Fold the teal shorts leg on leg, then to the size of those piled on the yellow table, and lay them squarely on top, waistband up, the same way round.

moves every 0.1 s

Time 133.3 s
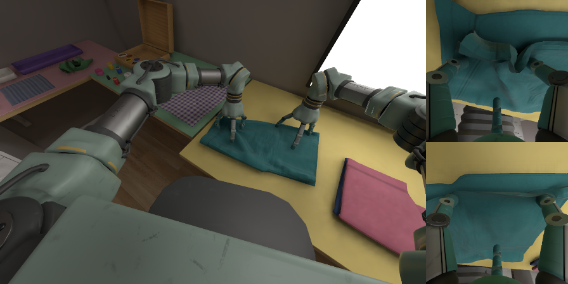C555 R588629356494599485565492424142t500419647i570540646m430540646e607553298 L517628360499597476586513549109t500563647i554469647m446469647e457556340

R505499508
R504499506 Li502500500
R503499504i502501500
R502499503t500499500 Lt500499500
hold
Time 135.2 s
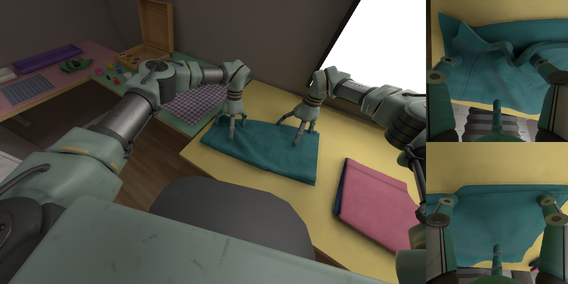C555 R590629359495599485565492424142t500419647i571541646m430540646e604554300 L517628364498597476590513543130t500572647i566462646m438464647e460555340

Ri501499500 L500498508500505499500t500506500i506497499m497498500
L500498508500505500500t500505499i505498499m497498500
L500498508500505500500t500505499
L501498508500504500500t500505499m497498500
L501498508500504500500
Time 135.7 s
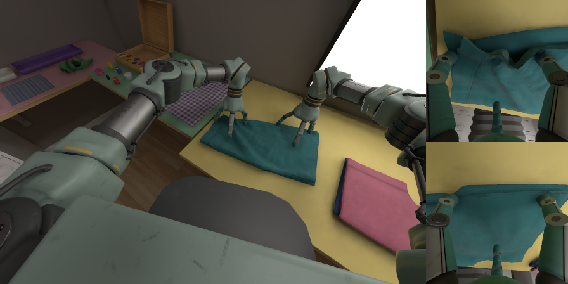C555 R590629359495599485565492424142t500419647i571541646m430540646e604554300 L518628367497597476592512537142t500579646i572460645m434462647e464555339

L501498508500504500500t500501500i498501501m498499500
Rt500499500 L501499508501504500500t500499501i497501501
L501499508501504500500t500500501i498500501m498499500
L501499507501504500500t500500501
Ri500498501 L501499507500504500500t500501501
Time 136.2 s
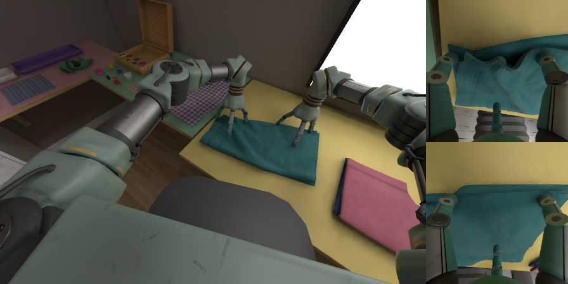C555 R590629359495599485565492424142t500418647i571541646m430540646e604554300 L518628371495597476594512532142t500580647i570460646m430460647e469555338

L501499505t500501500
L501499504500503500500
Rt500501500 L500499503
hold
Ri500499500
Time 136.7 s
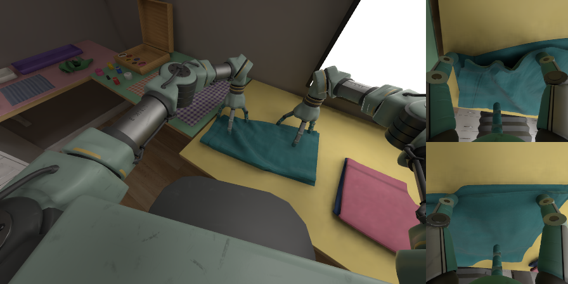C555 R590629359495599485564492424142t500419647i570541647m430540646e604554300 L519628373495597476595512529142t500580647i570460646m430460647e474556337

Lt500501500
hold
hold
Lt500501499
hold
L498498497
hold
Ri500499500
Lt500499500
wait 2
L498498497
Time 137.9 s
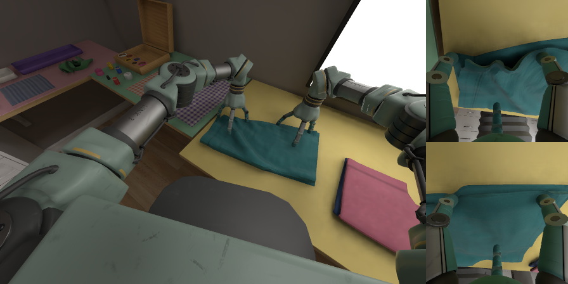C555 R590629359495599485565492424142t500419647i570541647m430540646e604554300 L519628373494597477595512529142t500581646i570460646m430460647e473556337

L497497495500499500500
L495495493500498500500
L493492490500497500500
L491489487500495500500
L490487485500494500500t500501500i501499500m499500500
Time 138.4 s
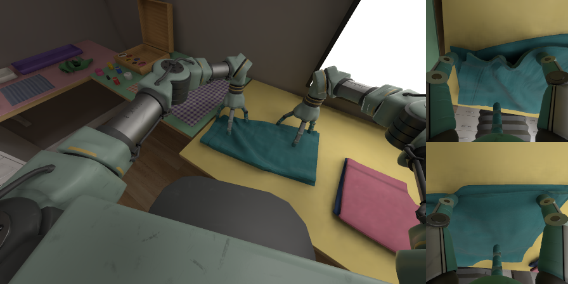C555 R590629359495599485564492424142t500419647i570541647m430540646e604554299 L518626371495597477594513532142t500581646i570460646m430460647e469554338

L491488484500493500500
L493489485500492499500t500500501i500500501m501500500
Ri500498500 L496491487500492499500m501500500
L500493489500492500500t500495500i495503500m504502500
L504496489500493500500t500495501i494504502m505503502
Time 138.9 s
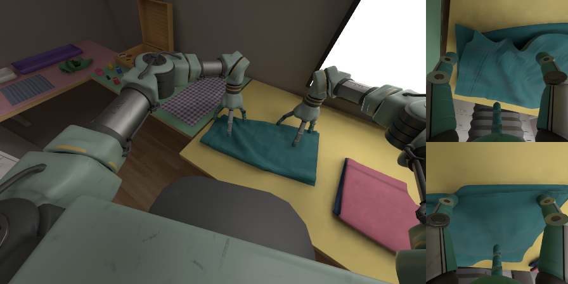C555 R590629359495599485564492424142t500419647i570540646m430540646e604554300 L516622366498597476590512541142t500580647i569460647m431460647e460551340

L509498489500494500500t500488503i484509505m516509505
L513501487500495500500t500497500i497502500m503502500
L516502487500495500500t500495499i496502498m503502498
L516503488500495500500t500500499i502499499m498499499
L514503490500495500500t500490502i488507502m512507502
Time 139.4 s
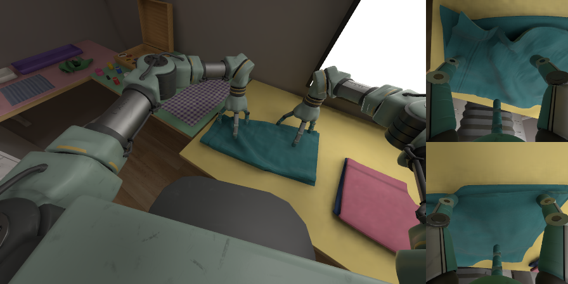C555 R590629359495599485564492424142t500419647i571540646m430540646e604554300 L521623362499597476587512548124t500571647i560465648m440465648e462552340

Ri500499501 L511506493t500498499i499501499m501501499
L508509496t500497499i501499498m499499498
L506511498t500500498i504498497m497498497
L504511499t500500499i501499499m499499499
L502508500t500492501i488507501m512507501
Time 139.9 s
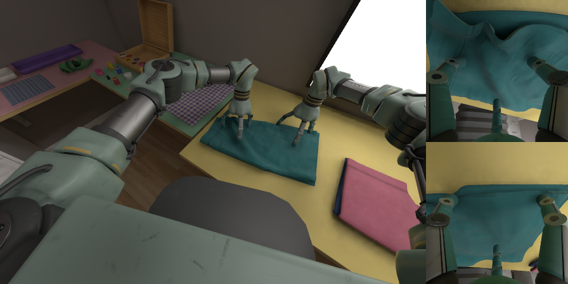C555 R590629359495599485564492424142t500419647i571541647m430540646e604554300 L525626361500597476586512550117t500566647i558467647m442466647e465555339

L501506500t500499500i499501500m501501500
L500503500t500493500i494504500m507504500
L499501500500501500500t500503499i505497499m495497499
Ri500499500 L499500501500502500500i505497499
L499499503500503499500t500507500i507496499m494497500
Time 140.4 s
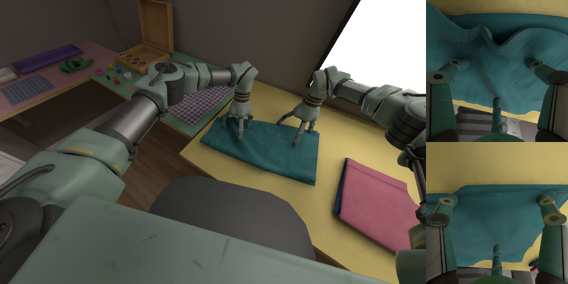C555 R590629359495599485564492424142t500419647i570541647m430540646e604554300 L525628361500597476586513550110t500563647i554468647m445468647e466556339

L499499505500504499500t500505500i506497499m497498500
L499499506500505499500t500505500i506497499m498499500
L499499507500506500500t500504499i506498499
L499499507500506500500t500504499i506498499m498499499
Ri500499500 L499499507500506500500i506499499
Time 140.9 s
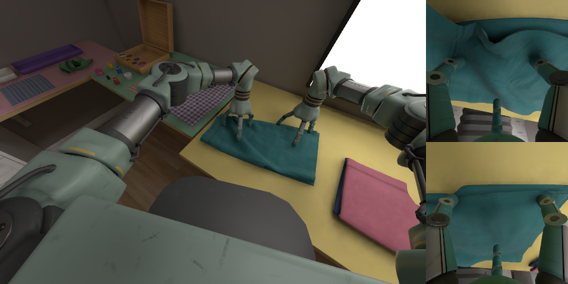C555 R590629359495599485565492424142t500419647i570541647m430540646e604554300 L525628364499597476589512544122t500570646i559464646m442466647e469556338

L498499507500506500500t500504500i507499500m497498500
L498498507500507500500
L497498508500507500500t500503500i506499499m497498500
L497499508500507500500t500503500i507498499m497499500
L497499507500507500500t500504500i508497499m496498500
